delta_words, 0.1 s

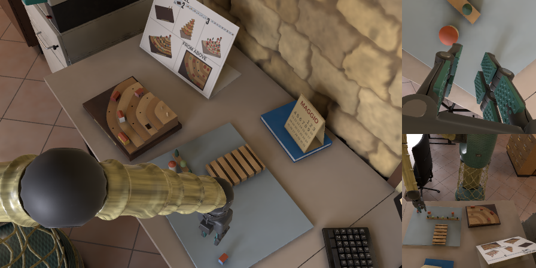R 33 1126 471, 0 100 1, 81 0 -58, 31. Base. Camera 1217, 0 81 59, 100 0 0

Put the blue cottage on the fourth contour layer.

R right 14 down 13 near 28 cw 4 B500500500
